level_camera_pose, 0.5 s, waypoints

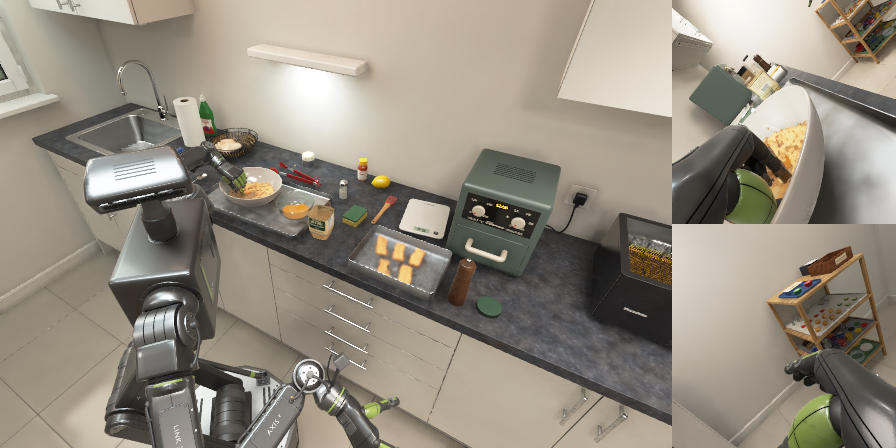R 142 800 309, 89 43 13, 14 0 -99, 96, tips 15 -12 123, 21 106 124, 4 106 126, -13 107 121, -27 101 104. L -403 879 1285, 35 93 -9, -74 33 58, 4, tips 14 -33 124, 16 -60 126, 7 -44 72, -10 -41 64, -21 -40 58. Base. Camera 911, 0 63 77, 100 -1 0
R535700327589543513514500401096t500500500i500500500m500500500r500500500l500500500 L399720571535593491426533558004t500500500i500500500m500500500r500500500l500500500 B500500500

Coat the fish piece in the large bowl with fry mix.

Rt500499500r500499500l499503498 L399720578531595500424525560002i500504499
